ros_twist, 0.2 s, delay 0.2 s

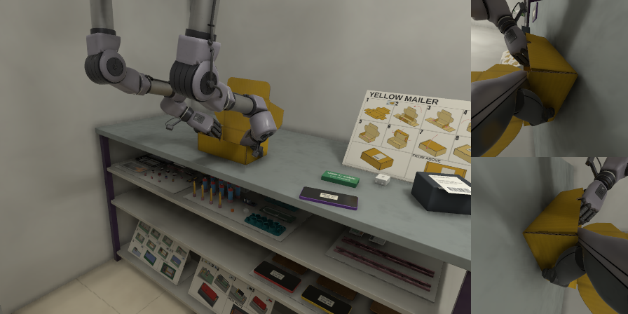R 404 -114 19, 71 -5 -71, 4 100 -3, 7, tips 13 35 124, 21 56 123, 5 57 124, -12 57 122, -30 57 109. L 398 115 30, 67 4 -74, -6 100 0, 9, tips 13 -44 122, 22 -68 124, 5 -68 124, -13 -68 121, -33 -71 109. Base. Camera -542 -696 406, 76 55 -34, 60 -80 3

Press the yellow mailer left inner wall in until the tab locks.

right_twist: {linear: {x: 0.000, y: 0.000, z: 0.000}, angular: {x: 0.00, y: 0.00, z: 0.00}}
right_gripper: {position: 0.000}
right_thumb: {thumb_x: 0.000, thumb_y: 0.000, thumb_z: 0.000}
right_index: {index_x: 0.000, index_y: 0.000, index_z: 0.000}
right_middle: {middle_x: 0.000, middle_y: 0.000, middle_z: 0.000}
right_ring: {ring_x: 0.000, ring_y: 0.000, ring_z: 0.000}
right_little: {little_x: 0.000, little_y: 0.000, little_z: 0.000}
left_twist: {linear: {x: -0.002, y: 0.002, z: 0.008}, angular: {x: -0.09, y: -0.03, z: -0.03}}
left_gripper: {position: 0.000}
left_thumb: {thumb_x: 0.000, thumb_y: 0.000, thumb_z: 0.000}
left_index: {index_x: 0.000, index_y: 0.000, index_z: 0.000}
left_middle: {middle_x: 0.000, middle_y: 0.000, middle_z: 0.000}
left_ring: {ring_x: -0.001, ring_y: 0.014, ring_z: -0.006}
left_little: {little_x: 0.000, little_y: 0.000, little_z: 0.000}
cmd_vel: {linear: {x: 0.000, y: 0.000}, angular: {z: 0.00}}
